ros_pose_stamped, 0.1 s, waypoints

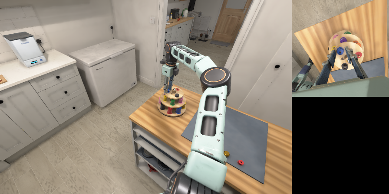R 651 -205 1048, -1 -1 -100, 56 -83 1, 39. Base. Camera 2 114 1581, 74 -18 -65, -24 -97 0
pose: {position: {x: 0.6506, y: -0.2048, z: 1.0480}, orientation: {x: 0.957, y: 0.291, z: -0.006, w: 0.005}}
gripper: {position: 0.0387}
base: {forward: 0.0000, left: 0.0000, turn_left: 0.000}

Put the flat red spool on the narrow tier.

pose: {position: {x: 0.6452, y: -0.2067, z: 1.0853}, orientation: {x: 0.957, y: 0.291, z: -0.006, w: 0.005}}
